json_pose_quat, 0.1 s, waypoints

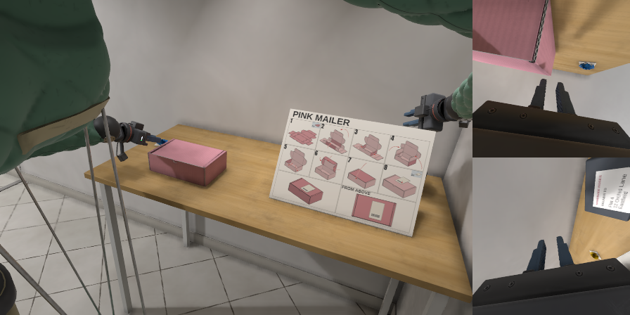R 911 -661 240, 69 52 -50, -53 -10 -84, 23. L 618 178 103, 88 -19 -44, 21 98 0, 20. Base. Camera -229 -554 562, 82 37 -44, 43 -90 3
{"right": {"position": [0.911, -0.661, 0.240], "rotation": [0.473, -0.723, 0.475, -0.169], "gripper": 0.023}, "left": {"position": [0.618, 0.178, 0.103], "rotation": [0.526, 0.090, 0.844, -0.057], "gripper": 0.020}, "base": [0.000, 0.000, 0.000]}

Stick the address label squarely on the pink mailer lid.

{"right": {"position": [0.917, -0.669, 0.222], "rotation": [0.521, -0.689, 0.463, -0.199]}, "left": {"rotation": [0.526, 0.090, 0.844, -0.058]}}
